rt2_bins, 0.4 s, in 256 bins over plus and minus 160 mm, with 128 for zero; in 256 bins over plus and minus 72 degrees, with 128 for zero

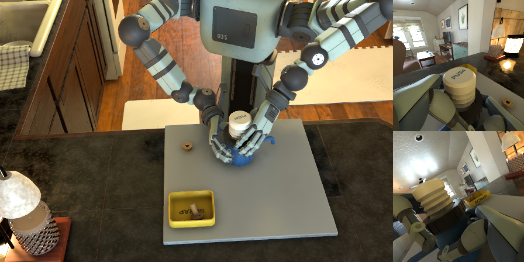R 497 174 967, 22 96 -17, 98 -22 2, 73, tips 12 -4 105, 17 83 105, 3 81 106, -11 81 104. L 496 173 1011, 18 -67 -72, -96 -26 0, 81, tips 8 23 97, 19 -93 103, 3 -98 104, -12 -102 97. Base. Camera 1273 394 1799, -66 -29 -69, -38 93 -3

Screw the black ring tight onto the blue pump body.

0 128 128 128 128 128 128 71 128 128 128 128 128 128 128 128 128 128 128 128 129 130 127 128 128 177 0 128 128 128 127 126 128 128 128 128 128 128 128 128 128 128
